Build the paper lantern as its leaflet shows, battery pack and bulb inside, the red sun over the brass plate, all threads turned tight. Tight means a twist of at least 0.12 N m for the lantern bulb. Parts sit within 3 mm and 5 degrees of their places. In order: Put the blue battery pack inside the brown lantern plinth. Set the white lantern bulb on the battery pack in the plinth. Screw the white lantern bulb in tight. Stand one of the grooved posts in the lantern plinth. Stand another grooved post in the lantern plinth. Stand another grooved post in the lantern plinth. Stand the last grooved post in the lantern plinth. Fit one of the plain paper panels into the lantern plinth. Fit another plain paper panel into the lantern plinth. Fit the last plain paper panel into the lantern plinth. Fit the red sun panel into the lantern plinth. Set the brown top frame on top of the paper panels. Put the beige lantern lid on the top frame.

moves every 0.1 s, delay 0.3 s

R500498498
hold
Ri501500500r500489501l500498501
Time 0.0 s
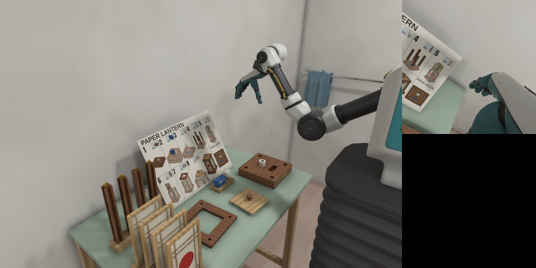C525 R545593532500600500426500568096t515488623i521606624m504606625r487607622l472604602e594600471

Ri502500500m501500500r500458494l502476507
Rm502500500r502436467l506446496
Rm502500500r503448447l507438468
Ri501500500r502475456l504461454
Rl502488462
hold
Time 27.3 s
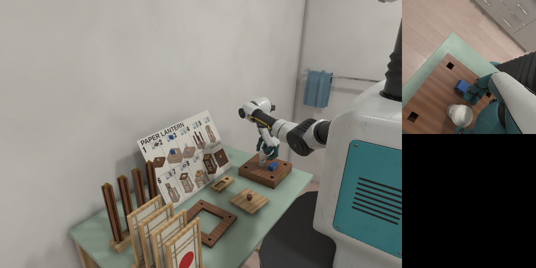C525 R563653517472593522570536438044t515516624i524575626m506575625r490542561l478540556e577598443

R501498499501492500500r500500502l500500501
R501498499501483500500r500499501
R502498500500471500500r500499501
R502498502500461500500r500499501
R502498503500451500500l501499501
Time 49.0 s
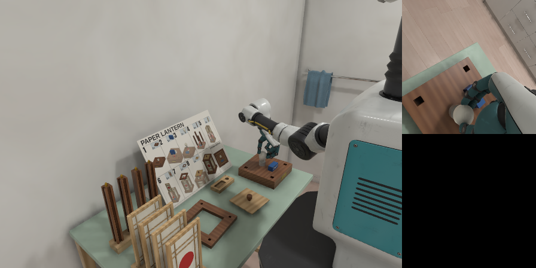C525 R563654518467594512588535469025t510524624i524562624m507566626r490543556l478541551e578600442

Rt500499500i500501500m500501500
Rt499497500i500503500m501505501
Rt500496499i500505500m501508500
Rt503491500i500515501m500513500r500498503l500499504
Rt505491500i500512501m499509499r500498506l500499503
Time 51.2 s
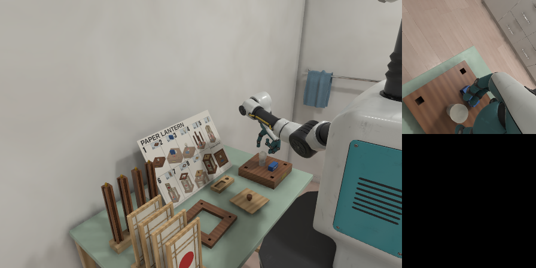C525 R564645519466593512588536469040t515519624i524574625m506574626r490540566l479539559e579599443

R501494515t500498500i500501500m500501500r500500501l500500501
R495478507
R491463501
R490458499
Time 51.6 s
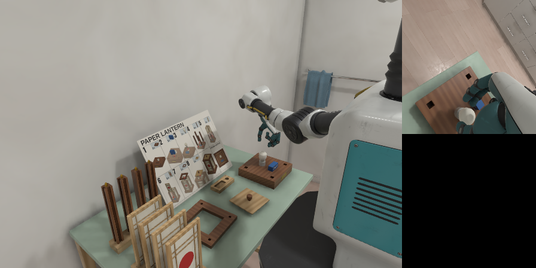C525 R565642527466593511588536468031t515525623i524571625m506571624r490540565l478539559e574589448

R492464501
R495478504
R498491504
R500498502
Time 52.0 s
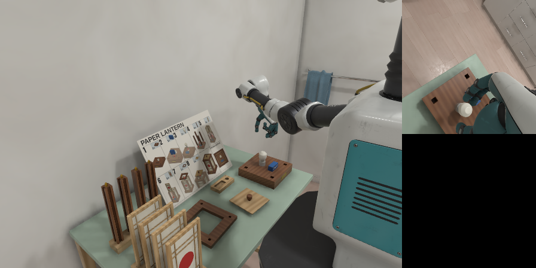C525 R562630529466593512588536469036t515522624i524572625m506573625r490540566l478539560e570582450

hold
hold
hold
hold
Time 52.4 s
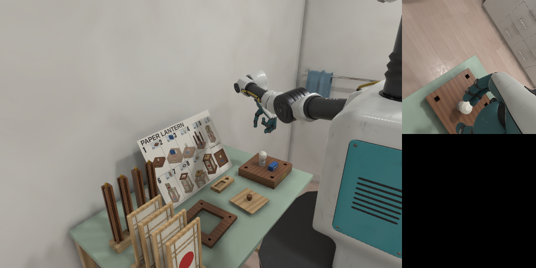C525 R561627531466593512588536468036t515522624i524573625m506573625r490540566l478539560e567573452

hold
hold
R501498496
hold
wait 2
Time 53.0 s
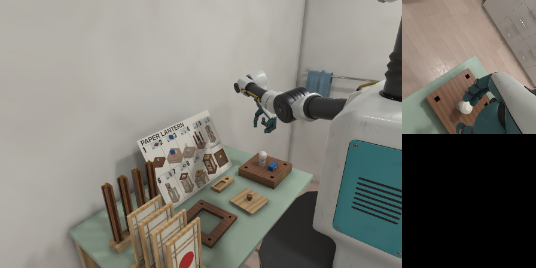C525 R561627531466593512588536469036t515522624i524573625m506573625r490540566l478539560e567573452

B499501501
B495507506
B488517515
B479527524
B472536532
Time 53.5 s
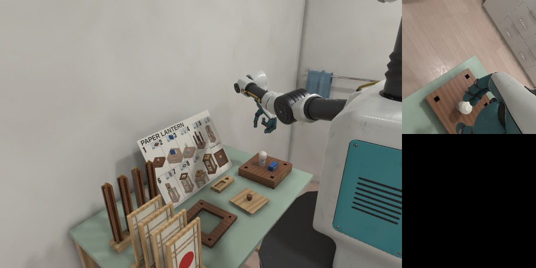C525 R561627531466593512588536469036t515522624i524573625m506573625r490540566l478539560e567574452

B469540536
B468541537
R503499496 B471538534
B476531528
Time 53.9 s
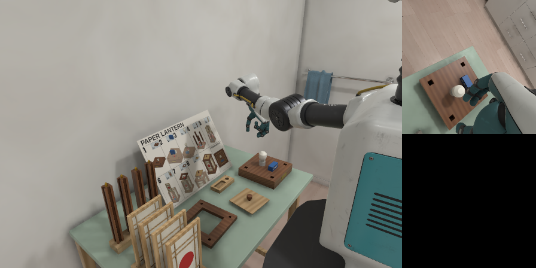C525 R548627519466593510590536474036t515522624i524573625m506573625r490540566l478539560e560575439

R502501502 B484521519
B492510510
hold
hold
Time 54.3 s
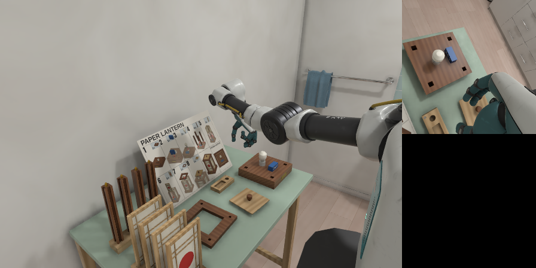C525 R531626494465593507592536483036t515522624i524573625m506573625r490540566l478539560e549574419

hold
hold
hold
hold
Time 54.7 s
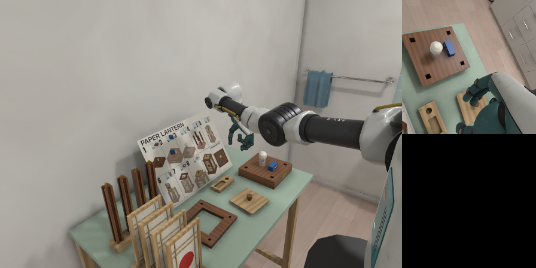C525 R528627492465593506592536484036t515522624i524573625m506573625r490540566l478539560e547573416

hold
hold
hold
hold
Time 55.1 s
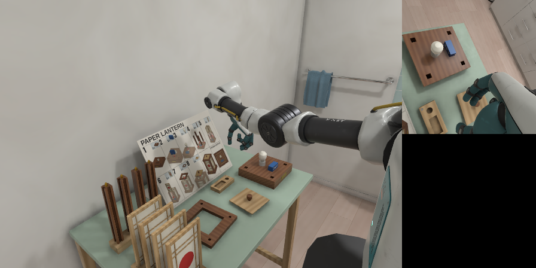C525 R528627492465593506592536484036t515522624i524573625m506573625r490540566l478539560e547574416

R499496496500498500500
R497495494500496499500
R492493492500492499500
R488492490500488499500
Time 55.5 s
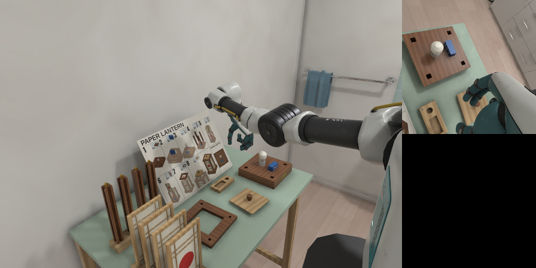C525 R528627492465593506592536484036t515522624i524573625m506573625r490540566l478539560e547574416

R484490488500484498500
R481488487500482497500
R478487486501480497500
R478487486501480497500
